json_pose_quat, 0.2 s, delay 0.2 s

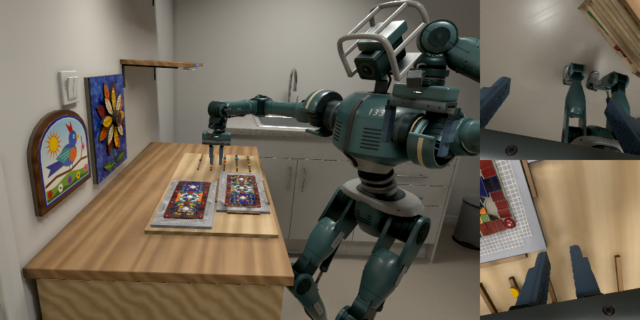R 393 -430 67, 0 1 -100, 85 -53 0, 24. L 329 292 307, 0 0 -100, 0 -100 0, 110. Base. Camera 995 629 449, -54 -79 -29, -84 55 5
{"right": {"position": [0.393, -0.430, 0.067], "rotation": [0.002, -0.876, -0.483, -0.004], "gripper": 0.024}, "left": {"position": [0.329, 0.292, 0.307], "rotation": [0.001, 1.000, 0.000, 0.000], "gripper": 0.110}, "base": [0.000, 0.000, 0.000]}

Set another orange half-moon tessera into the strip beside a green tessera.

{"right": {"position": [0.379, -0.489, 0.057], "rotation": [0.002, -0.873, -0.487, -0.004]}}
